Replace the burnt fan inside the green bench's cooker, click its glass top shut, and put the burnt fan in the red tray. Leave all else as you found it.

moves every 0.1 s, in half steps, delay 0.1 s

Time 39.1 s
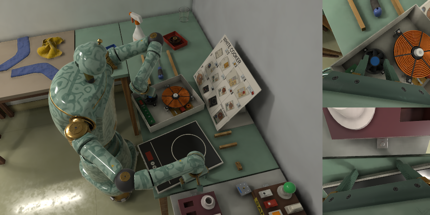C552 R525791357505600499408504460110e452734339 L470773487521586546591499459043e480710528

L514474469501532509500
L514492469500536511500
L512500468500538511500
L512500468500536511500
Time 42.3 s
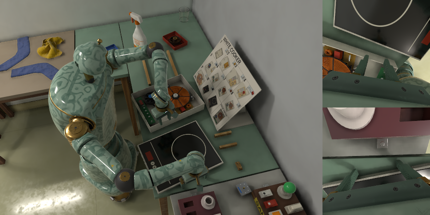C552 R525791357505600499408504460110e452734339 L491769433504600504415506448043e480707502

L503500486500518504500
hold
hold
L500498500
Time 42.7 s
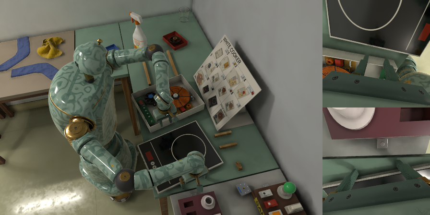C552 R525791357505600499408504460110e452734339 L492769430502600504409503458043e480708499

hold
L498502499500500500540
R497498501 L497526501500500500540
R497498503 L499552504499500502540
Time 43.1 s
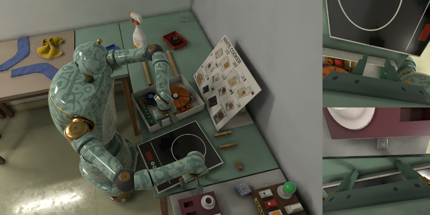C552 R525791357505600499408504460110e452734339 L492770430502600504409503458065e480708499

R497500503 L499570504499498502530
R497500501497498501500 L497574503
L497566501500500500500
R497498501500500500500 L499552497
